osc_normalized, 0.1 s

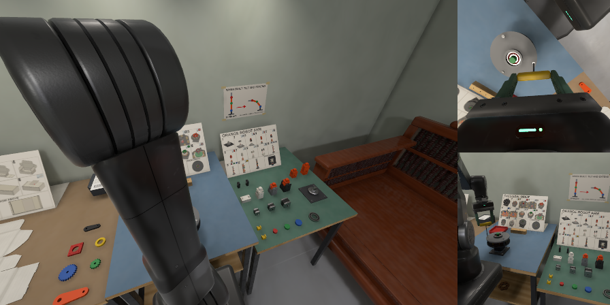R 344 64 207, 0 0 -100, -74 68 0, 71. Base. Camera -87 -29 740, 77 -27 -58, -33 -94 0

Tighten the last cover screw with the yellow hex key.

[-0.001, -0.049, 0.037, 0.000, -0.001, 0.303, -0.11, 0.000, 0.000, 0.000]
